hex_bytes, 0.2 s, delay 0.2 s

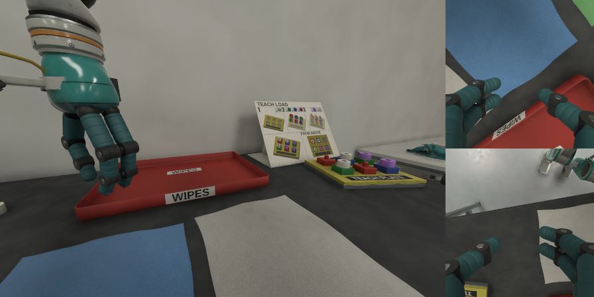R 302 86 146, -1 100 1, -97 -1 -24, 47, tips 0 -33 145, 12 32 146, -12 31 146. L -172 91 194, 0 100 -1, -91 1 42, 46, tips 0 32 145, 12 -31 147, -12 -32 147. Base. Head 5 15. Camera 232, 0 26 97, 100 0 0

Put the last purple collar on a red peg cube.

800800800800800800A06800800800800800800800800800800800800800800800A188008008008008008008008008007B48C47F2800800
